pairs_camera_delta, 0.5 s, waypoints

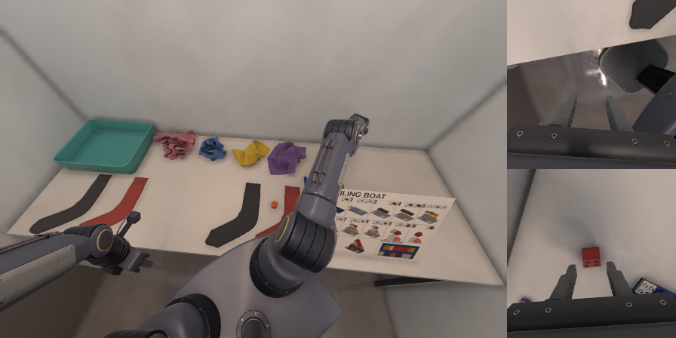R 457 -69 974, 0 59 81, 47 72 -52, 46. L -341 278 551, 0 58 82, 94 28 -20, 44. Base. Head -33 55. Camera 812, 0 -58 -82

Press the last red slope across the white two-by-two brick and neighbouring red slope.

R: position x=+3 y=+8 z=+12 rotation rx=+0.3 ry=-0.1 rz=-0.4 | L: position x=+0 y=+0 z=+0 | base forward=+0 left=+0 turn_left=+0.0 | head pan=+0.1 tilt=+0.0
